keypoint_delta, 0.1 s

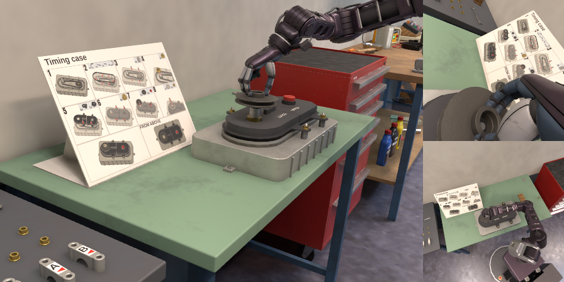R 134 272 1175, 0 100 1, -97 0 -23, 33, tips 14 15 104, 21 60 105, 6 62 105, -8 36 47, -18 35 43. Base. Camera 455, 2 33 94, 100 -7 0

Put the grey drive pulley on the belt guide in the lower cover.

R501504500484499496514499503t504538484i497480493m498480492r500499500l501499500
